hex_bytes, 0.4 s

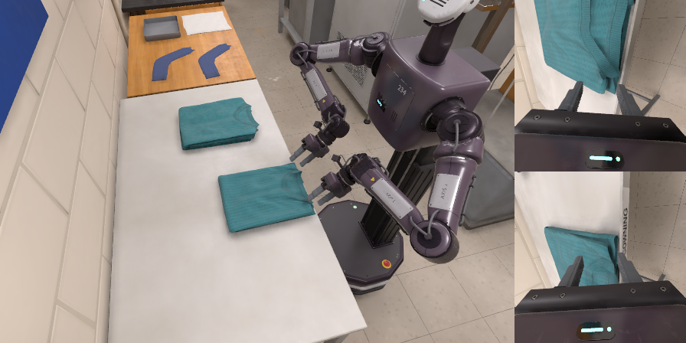R 159 933 846, -67 72 -17, 70 69 18, 56. L 208 932 652, -67 72 -17, 70 69 18, 56. Base. Camera 987, -1 76 65, 100 1 0

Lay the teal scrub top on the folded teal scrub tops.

8068448698238077FB7CF7FC84586E8247F080D7CA800800800
